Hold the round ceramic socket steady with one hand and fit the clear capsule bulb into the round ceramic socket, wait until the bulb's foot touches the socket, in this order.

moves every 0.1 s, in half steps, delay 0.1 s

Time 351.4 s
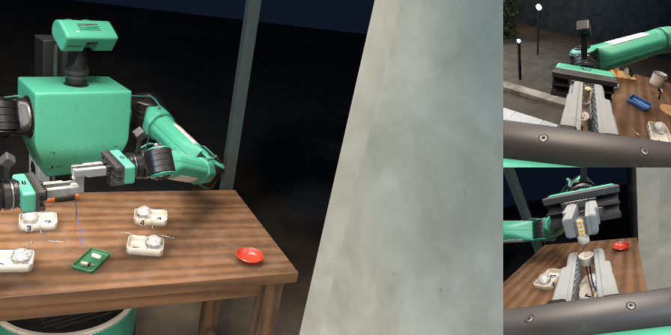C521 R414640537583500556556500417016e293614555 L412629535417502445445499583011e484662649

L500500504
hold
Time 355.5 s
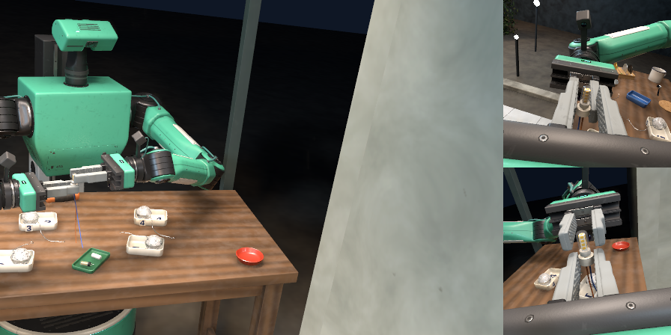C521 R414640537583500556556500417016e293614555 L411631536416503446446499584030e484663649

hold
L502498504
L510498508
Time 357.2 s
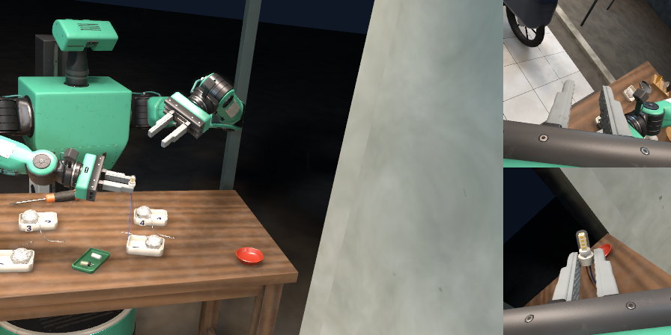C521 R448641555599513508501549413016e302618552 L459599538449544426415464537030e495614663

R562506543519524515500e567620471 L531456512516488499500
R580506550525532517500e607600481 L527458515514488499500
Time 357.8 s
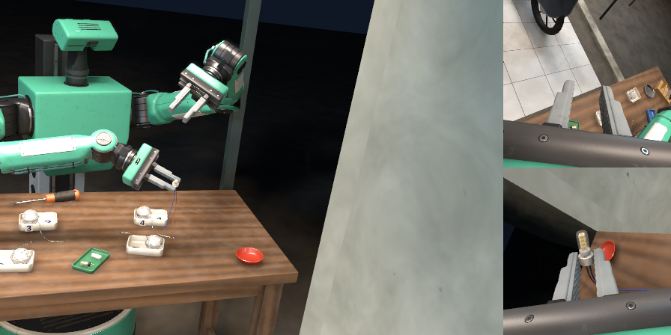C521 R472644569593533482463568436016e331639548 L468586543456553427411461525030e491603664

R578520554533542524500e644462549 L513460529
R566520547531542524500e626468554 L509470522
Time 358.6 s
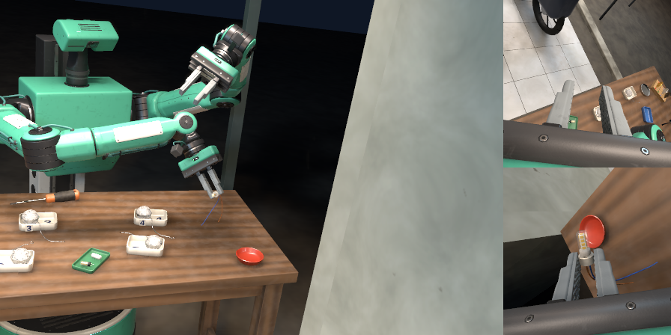C521 R498658586550578463421559516016e386632573 L472578548456553427411461525030e490598667

R501540512533540522500
R492544506533540522500
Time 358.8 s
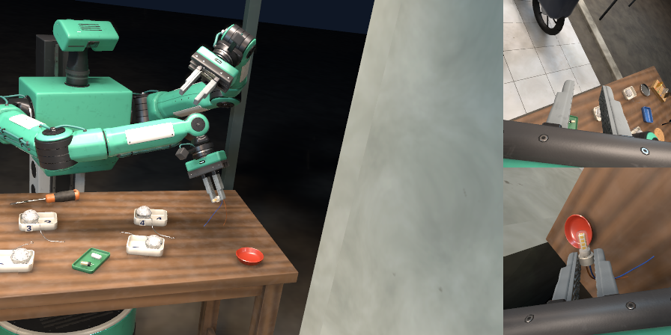C521 R499662588538586467420549535016e391633578 L472578548456553427411461525030e490598667

R484546503533540522500
R478548499533540522500
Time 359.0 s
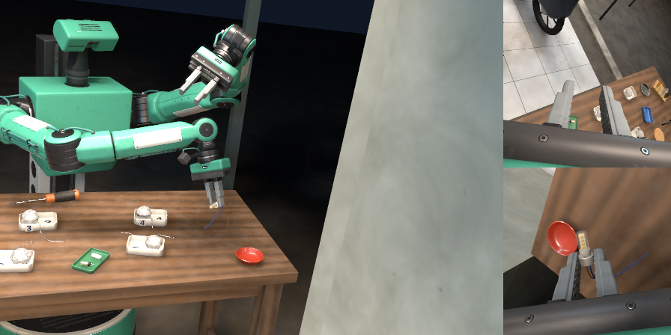C521 R497668588526593473424537553016e394635582 L472578548456553427411461525030e490598667

R474550497531540522500
R472548495529538521500 L496498502
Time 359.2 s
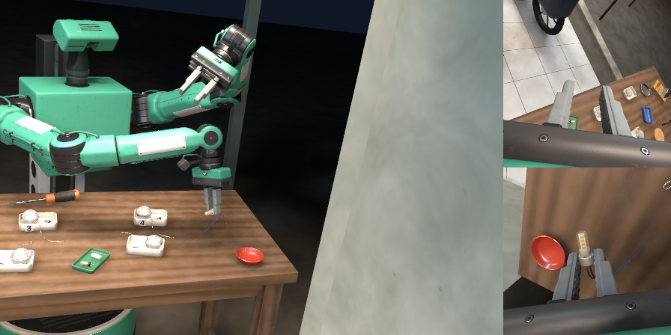C521 R495674587515597482431523568016e396638584 L472578548456553427411461525030e490598667

R472544495527532519500
R476534495521526513500
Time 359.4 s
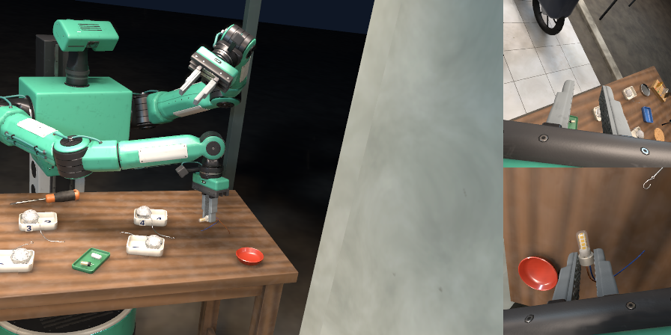C521 R492679587505599492439510578016e398641585 L472578549456553427411461525030e490598668

R480528495516518509500
R482526493510510506500
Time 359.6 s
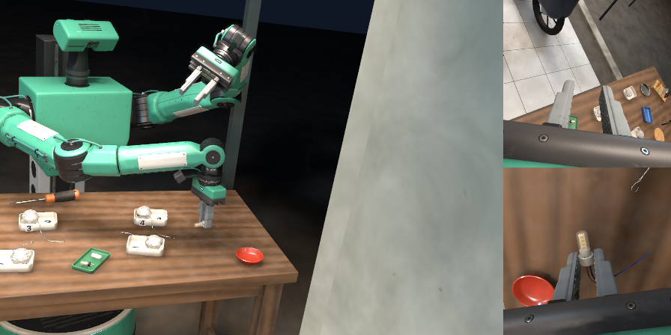C521 R490682587502600496444504582016e398642585 L472578549456553427411461525030e490598668

R480530491504506504500
R478536491
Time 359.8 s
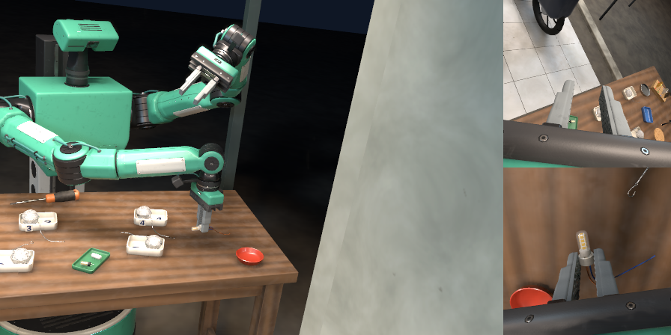C521 R489685586500600499446500584016e397644585 L472578549456553427411461525030e490598668

R481538489
R484534491
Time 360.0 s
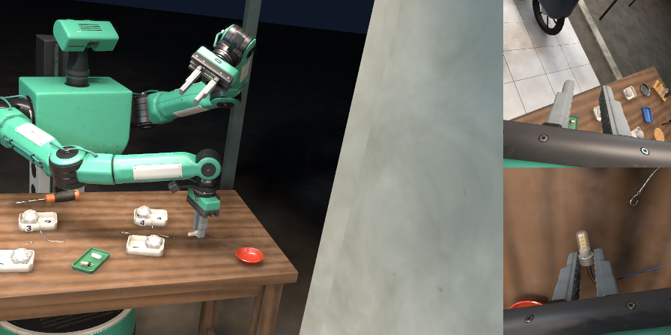C521 R486690584500600499447500585016e395649582 L472578549456553427411461525030e490598668

R486530493
R490524496
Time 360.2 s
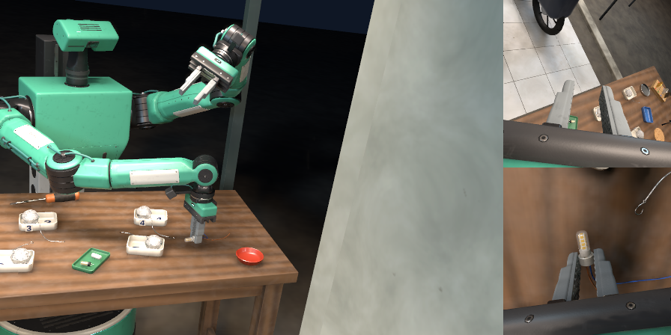C521 R485694583500600499447500585016e393651581 L472578549456553427411461525030e490598668

R492520498
R494514500
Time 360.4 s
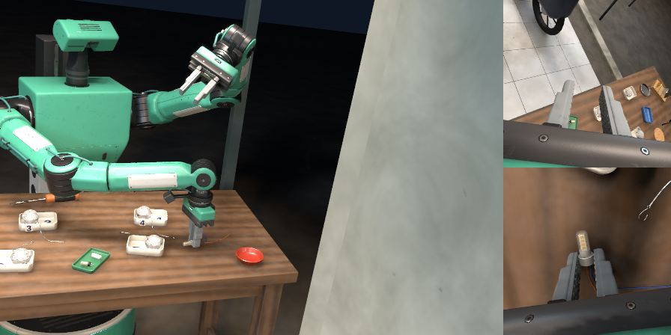C521 R485697583500600499447500585016e393652580 L472578549456553427411461525030e490598668

R496508500
hold
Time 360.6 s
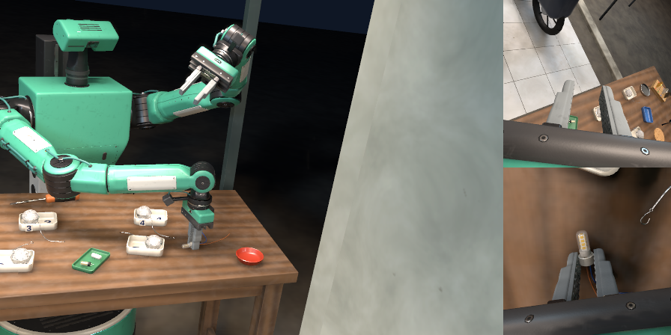C521 R484697583500600499447500585016e392653580 L472578549456553427411461525030e490598668

hold
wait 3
L494500500
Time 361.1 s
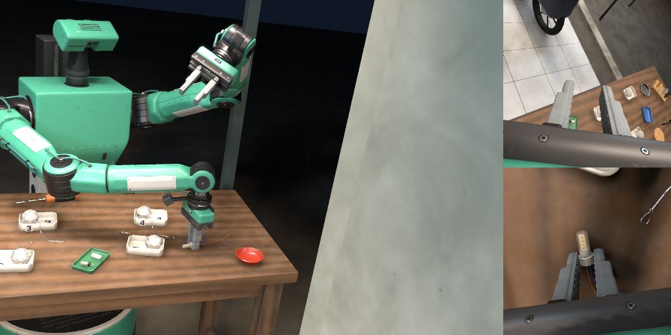C521 R484697583500600499447500585016e392653580 L472578549456553427411461525030e490598668

L492500498
hold
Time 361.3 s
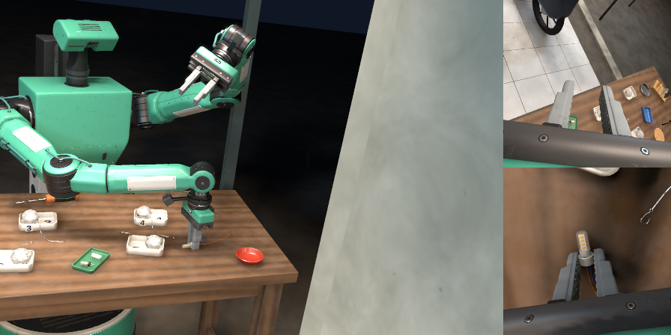C521 R484697583500600499447500585016e392653580 L471578548456553427411461525030e490598667

hold
R498500500500500500515
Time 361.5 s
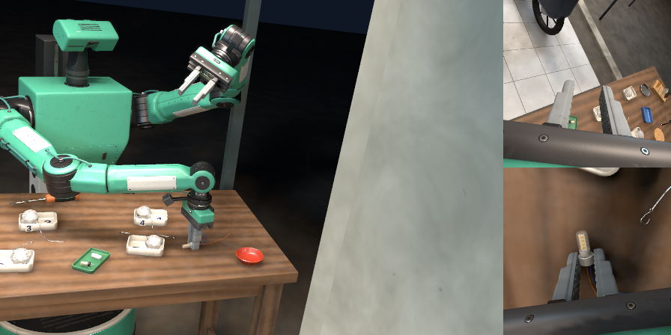C521 R484697583500600499447500585016e392653580 L471578548456553427411461525030e490598667

R498500500500500500512
hold
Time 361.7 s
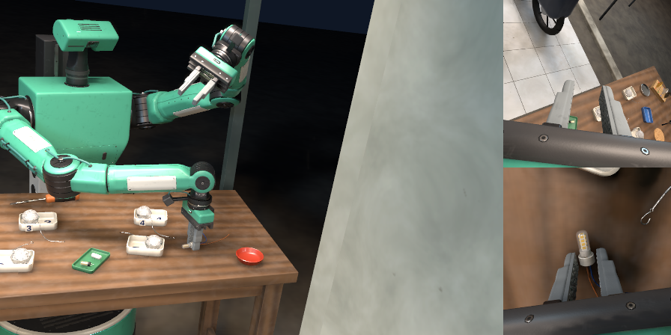C521 R484698583499600499447500585030e392653580 L471578548456553427411461525030e490598667

hold
hold
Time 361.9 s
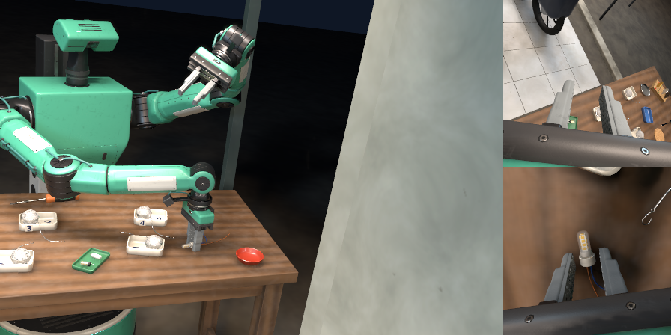C521 R484698583500600499447500585028e392653580 L471578548456553427411461525030e490598667

R498494502
R498486500
R496472500
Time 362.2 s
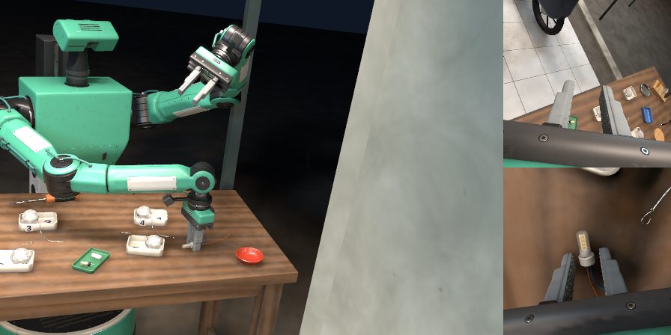C521 R485697583500600499447500585028e393652580 L471578548456553427411461525030e490598667

R496460500
R496446500
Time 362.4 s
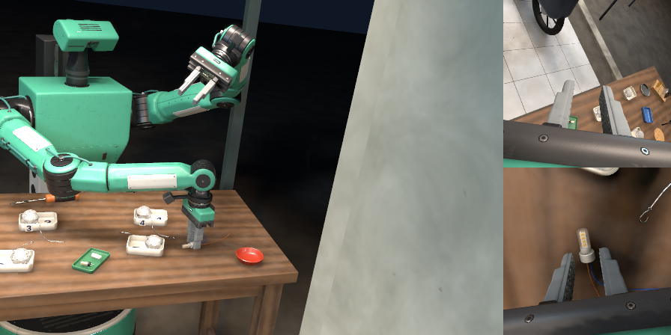C521 R485695583500600499447500585028e393651580 L471578548456553427411461525030e490598667

R498434502
R498434502
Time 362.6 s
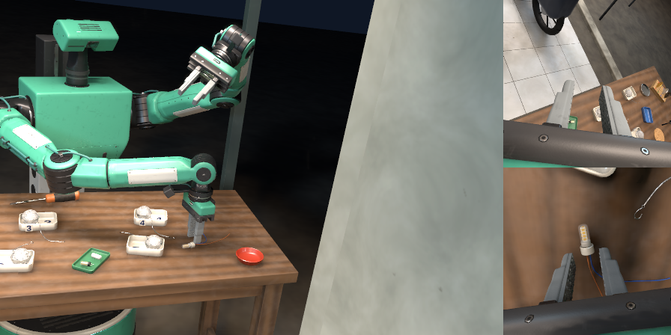C521 R484688583500600499447500585028e393646580 L471578548456553427411461525030e490598667

R498442502
R496456500
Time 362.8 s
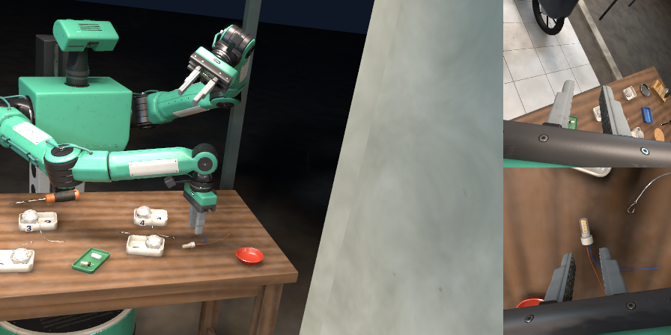C521 R485681583500600499447500585028e394643581 L471578548456553427411461525030e490598667

R496470500
R498482500
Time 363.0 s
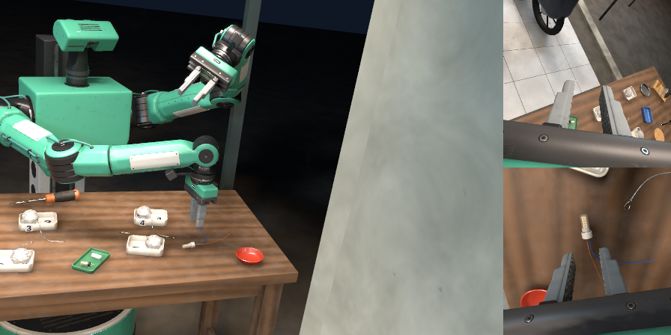C521 R484677583500600499447500585028e394641581 L471578548456553427411461525030e490598667

R498492502
hold
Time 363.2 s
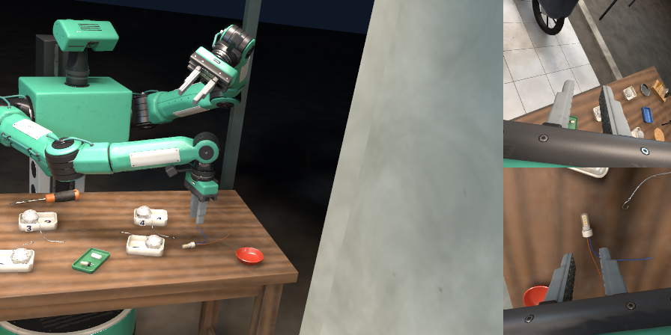C521 R485675583500600499447500585028e394640581 L471578548456553427411461525030e490598667

hold
hold
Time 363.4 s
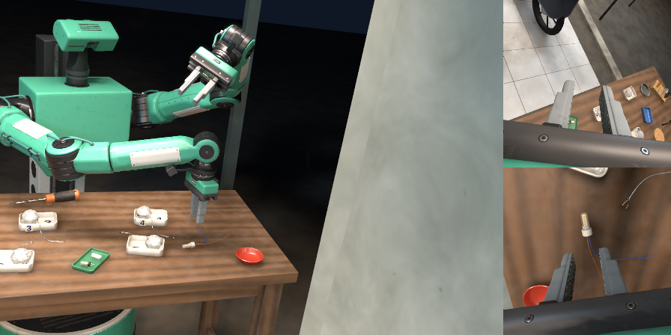C521 R485675583500600499447500585028e394640581 L471578548456553427411461525030e490598667

hold
hold
R494500500
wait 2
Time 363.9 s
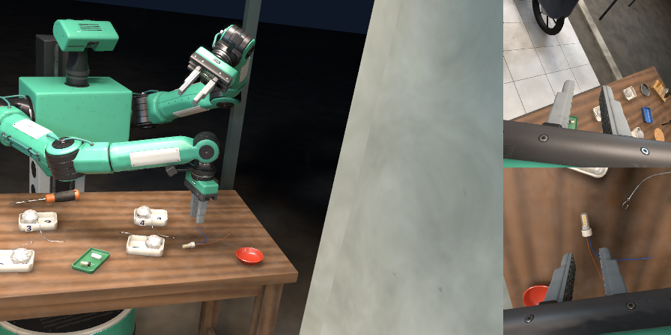C521 R484675583500600499447500585028e394640581 L471578548456553427411461525030e490598667

hold
hold
